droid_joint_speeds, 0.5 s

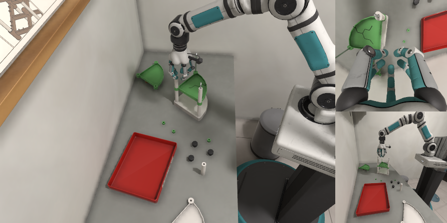R joints 1 33 90 0 58 -31, 645 -6 313, -1 0 -100, 86 50 0, 33, tips 0 -25 146, 23 -8 146, 14 19 147, -14 19 147, -22 -8 146. Torso joints 706. Base. Camera 233 787 1110, 34 -54 -77, -88 -48 -5

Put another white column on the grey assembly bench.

[0.18, 0.28, -0.54, 0.00, 0.26, -0.18, 0.79, 0.000, 0.000, 0.000, 0.000, 0.000, 0.000, 0.000, 0.000, 0.000, 0.000, 0.000, 0.000, 0.000, 0.000, 0.000, 0.000, 0.000, 0.000, 0.000]
